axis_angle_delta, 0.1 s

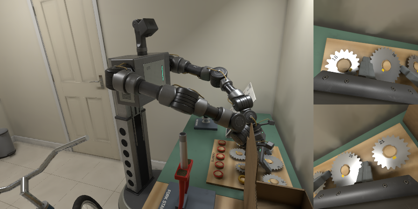R 765 -68 791, 55 17 -82, 5 -98 -17, 0. L 757 71 791, 57 -12 -82, 5 -98 18, 0. Base. Camera 774 -898 1390, -55 76 -33, 82 56 -8

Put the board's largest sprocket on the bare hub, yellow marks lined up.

right position: 0.0 0.4 0.0; gripper: 0.0
left position: 0.1 -0.4 0.0; rotation: 0.63 0.77 0.08 0.1
base: 0.0 0.0 0.0
